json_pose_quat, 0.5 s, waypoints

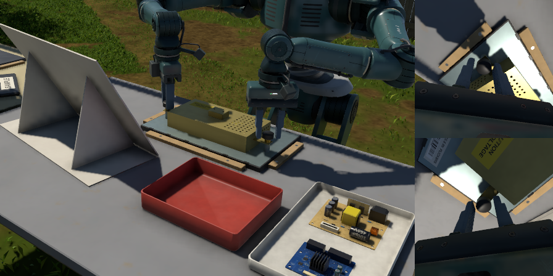R 514 -152 63, 0 0 -100, 60 80 0, 35. L 515 155 63, 0 1 -100, 60 -80 -1, 35. Base. Camera 1392 586 520, -74 -51 -44, -58 81 3
{"right": {"position": [0.514, -0.152, 0.063], "rotation": [0.002, -0.314, -0.949, 0.000], "gripper": 0.035}, "left": {"position": [0.515, 0.155, 0.063], "rotation": [0.004, -0.949, -0.315, -0.002], "gripper": 0.035}, "base": [0.000, 0.000, 0.000]}

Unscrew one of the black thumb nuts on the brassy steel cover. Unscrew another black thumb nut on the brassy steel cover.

{"right": {"position": [0.514, -0.152, 0.064], "rotation": [0.001, -0.773, -0.635, -0.001]}, "left": {"position": [0.514, 0.155, 0.064], "rotation": [0.003, -0.970, 0.242, 0.003]}, "base": [-0.001, 0.000, 0.000]}
